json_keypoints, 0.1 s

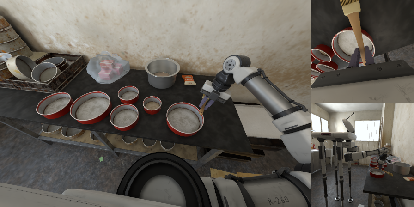R 624 -184 898, -10 20 -97, -38 -91 -15, 16. Base. Head 8 50. Camera 246 11 1329, 64 9 -77, 14 -99 0
{"arm": {"points": [635.4, -208.0, 1014.6, 630.7, -167.5, 900.3, 616.8, -200.5, 894.9]}, "base": [0.0, 0.0, 0.000], "head": [0.139, 0.872]}

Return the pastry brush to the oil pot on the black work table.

{"arm": {"points": [618.0, -238.3, 991.0, 614.8, -211.6, 873.0, 605.8, -242.3, 870.6]}, "base": [-0.2, 0.1, 0.000]}
